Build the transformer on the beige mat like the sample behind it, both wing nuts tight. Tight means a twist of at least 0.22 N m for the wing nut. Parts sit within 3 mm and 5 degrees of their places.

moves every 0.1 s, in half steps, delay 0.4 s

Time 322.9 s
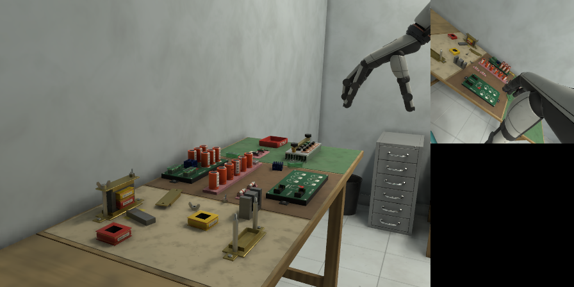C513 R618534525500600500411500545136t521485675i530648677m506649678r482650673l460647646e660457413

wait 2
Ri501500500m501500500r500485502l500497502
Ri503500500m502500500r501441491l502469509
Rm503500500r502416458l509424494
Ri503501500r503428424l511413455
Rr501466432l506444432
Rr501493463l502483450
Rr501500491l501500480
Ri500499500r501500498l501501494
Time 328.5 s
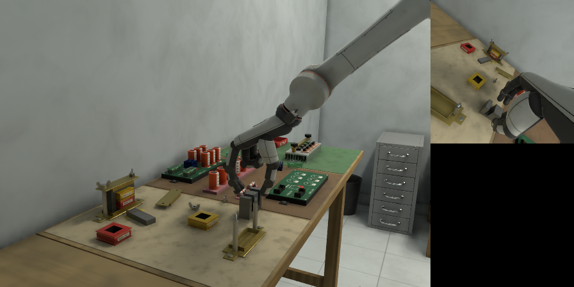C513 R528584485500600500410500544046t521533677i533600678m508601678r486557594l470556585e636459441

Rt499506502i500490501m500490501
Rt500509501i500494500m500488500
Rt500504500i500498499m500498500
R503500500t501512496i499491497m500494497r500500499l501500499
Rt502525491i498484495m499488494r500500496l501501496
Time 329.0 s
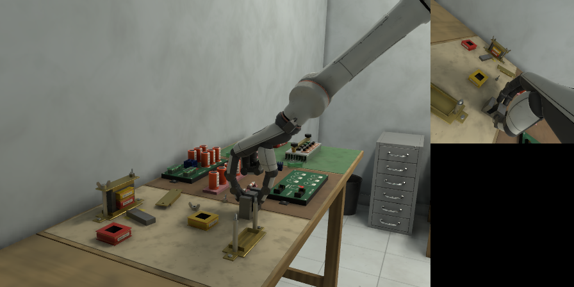C513 R528587485500600500410500544033t522540676i533594678m509596678r486557593l469556584e634460442

R502486499t503532488i497480494m499484493
R503460498t504536486i497479493m499483492r500500496l501501496
R499430491t505538485m499482492r500500496l501501497
R498406480t505537485r500500496l501501497
R494402457500502500500t505535486m498483492r500501496l500501497
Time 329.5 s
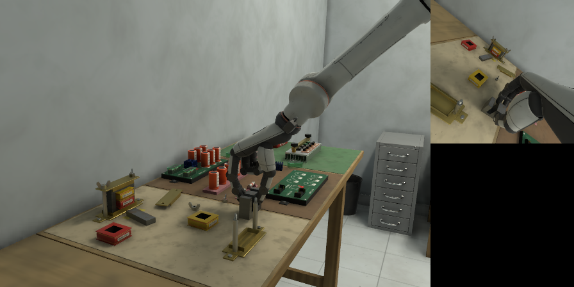C513 R527587485500600500410500544023t521545677i534589678m509589678r486557592l470556583e634460442

R490408435t504534487i496481494r500501496l500501497
R488424412t504533487i496482494m498484493r500501496l500501497
R486444396500502500500
R485460385t504532488r499501497l500501497
R485470380499502498500t504531488m500485493l500501497
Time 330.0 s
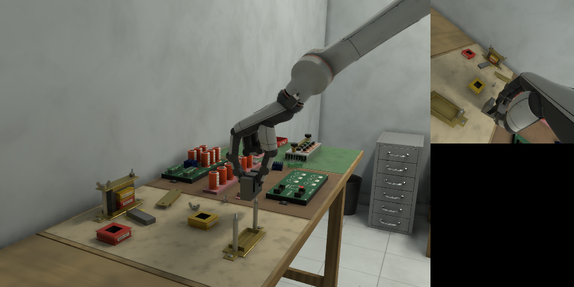C513 R527569478500600500411500545021t521546677i535588678m509589678r486558585l470558577e645457436

R489494407497502500500r499502498
R494524448
R499530478
R501512494t504532488r500502499
hold
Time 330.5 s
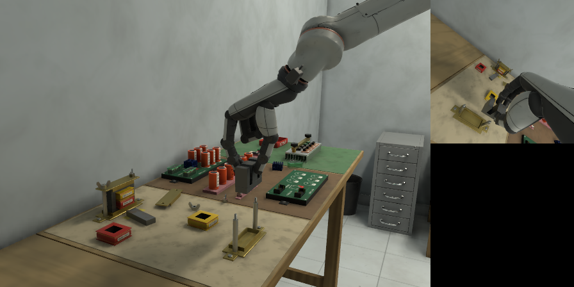C513 R523558453500600501412500547022t521546677i533589679m508589678r486559581l469559573e650456432

hold
hold
hold
hold
R503498500500500503500
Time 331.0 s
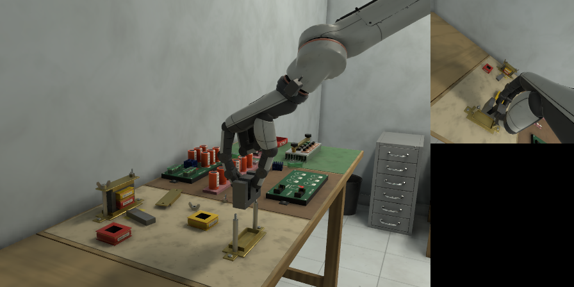C513 R522563445500600500412500547022t521546676i533588679m509589678r486561580l469560572e647456432

R504504502496502505500
R504520502
R501536502500500503500
R503554500
R503560500
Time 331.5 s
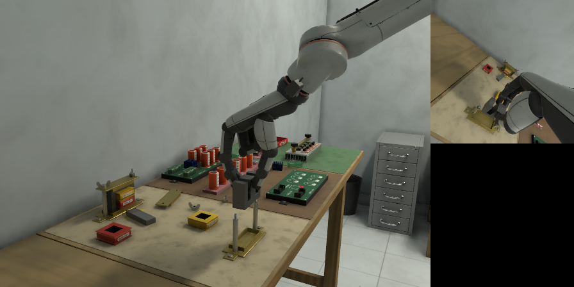C513 R522565445499600499412499548022t521546676i533588679m509589678r486561580l469560572e647456432

R503558500
R503548500
R503530500
R503516500
R503508500
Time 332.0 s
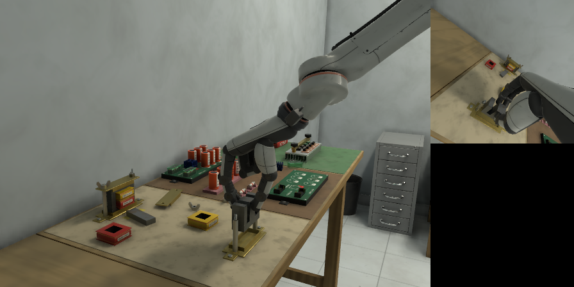C513 R521579446498600499412499548022t521546676i533588679m509589678r486561580l469560572e640457432

R503508500
hold
R503496500
Rt505533487i498481493
hold
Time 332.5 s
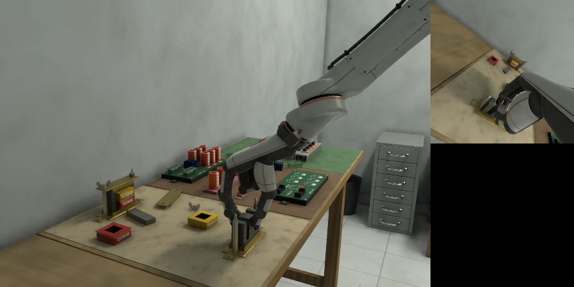C513 R521586446498600499412498548022t521546676i533588679m509589678r486561580l469560572e635458432

hold
hold
Rt505535486m499484493
Ri496480493
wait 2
R503500500t502518495i499490497m499491497
Rt501500500i501500500m500499500
Rt500499500i501501500m500501500
Rt500499500i500502500m500502500
Rt500499500i500502500m500502500
Rt500498500i500502500m500503500
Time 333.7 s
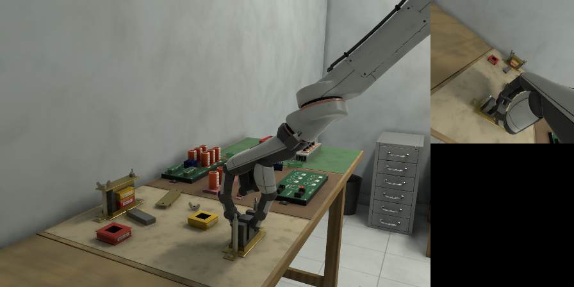C513 R521586446497600499412498548022t521545676i534588679m509589678r486561580l469560572e635458432

Rt500492500i500507500m500508500r500497504l501498504
Rt500493500m500506500r500496505l500498504
Ri499504500m500503500r500497509l501497508
Rt500499500r500499505l500499505
Ri500499499r500500504
Rr500500503l500500502
